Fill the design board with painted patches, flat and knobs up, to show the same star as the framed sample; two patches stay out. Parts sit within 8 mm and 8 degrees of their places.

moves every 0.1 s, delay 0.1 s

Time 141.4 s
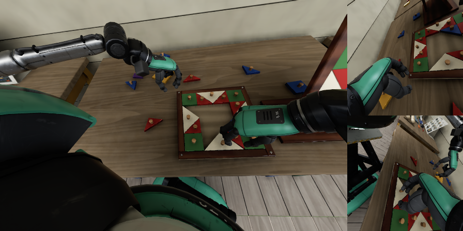C558 R531581277501600499406501533029t515525624i524568625m506569625r490541566l478539560e619528218 L487581333501600499419500441028t515475624i524432625m506431625r490460566l478461559e388526287 E530548

R430499527501509501500e467491572 L464500532500463501500
R430500528501508500500e458491570 L461500529500462501500
R430499528502508501500e451491564 L460500527501462501500e495498492
R430499528502509501500e445493557 L457500524500463501500
R431500527501509501500e440497550 L456500522500463501500
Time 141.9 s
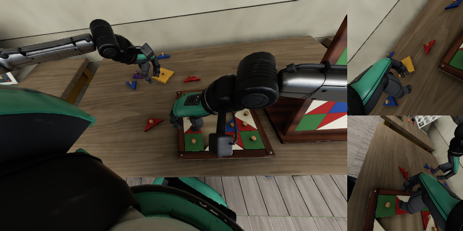C558 R497581290500600499411501546029t515525624i524568625m506569625r490541566l478539560e598524252 L467581347501600500471500404028t515475624i524432625m506431625r490460566l478461559e386524281 E530548

R436505526501508500500e443501540 L454499520500463501500
R444512522501507501500 L453501518500463501500
R458516517502506501500e460516520 L455507515500466501500
R472516512e474523512 L460513512500470501500
R487510506e487518505 L469518508500477501500
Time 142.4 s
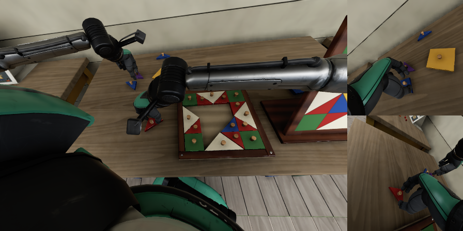C558 R472587300500600499416501555029t515525624i524568625m506569625r490541566l478539560e574529266 L445583356500600500531500405028t515475624i524432625m506431625r490460566l478461559e385523280 E530548

R496504503501501500500 L479519504500484501500
L489512502500492500500
hold
hold
hold
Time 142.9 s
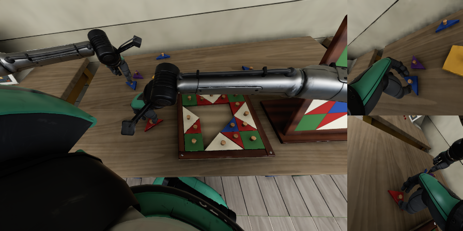C558 R471588301500600500417500556029t515525624i524568625m506569625r490541566l478539560e573531266 L439589357500600500544500410028t515475624i524432625m506431625r490460566l478461559e385523280 E530548

R500507500t500502500i500497500m500498500e500512500
R499513500t500505500i500495500m500496500e500523499
R499515500i500495500e500525498
R500510501t500504500i500495500m500496500e500518498
R500506500t500504500i500495500m500496500
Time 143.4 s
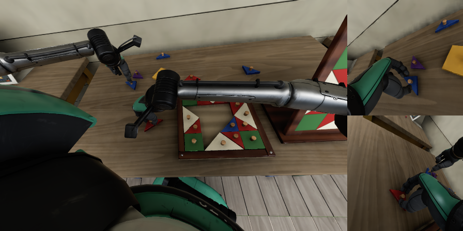C558 R470593301500600500417500555019t515530624i524563625m506565625r490541566l478539560e573539266 L439588357500600500544500410028t515475624i524432625m506431625r490460566l478461559e385523280 E530548

Rt500504500i500495500m500496500
Rt500504500i500495500m500496500
Rt500504500i500494500m500496500
Rt500504500i500494500m500496500
Rt500504500i500494500m500496500
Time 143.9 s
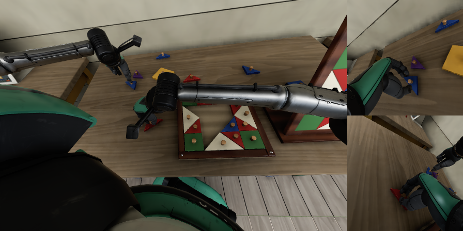C558 R470593301500600500417500556007t515535624i524555626m506559625r490541566l478539560e573540266 L439588357500600500544500410028t515475624i524432625m506431625r490460566l478461559e385523280 E530548

Rt500501500i500498499m501500500
R500499500t500505498i499497498m500499499r500500499l501500499
R500492500t501508497i499497498m500498498r500500497l501500497e501503499
R501484500e502501499
R506479498m500496498r500500497
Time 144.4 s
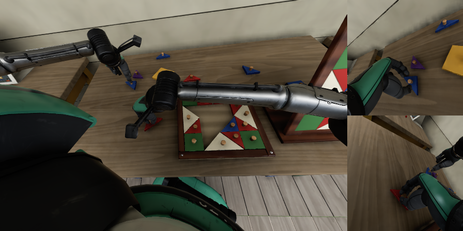C558 R470590301500600500417500556004t515537624i524553625m506558625r490541563l479539557e573540265 L439588357500600500544500410028t515475624i524432625m506431625r490460566l478461559e385523280 E530548

R513478495500499500500i499497499r500500497l500500498
R527478491500497500500m500496499l500500498
R539479487500495500500r499500497l500500498
R552484482499494500500r499500497l500501498
R559490479499493500500e552496465
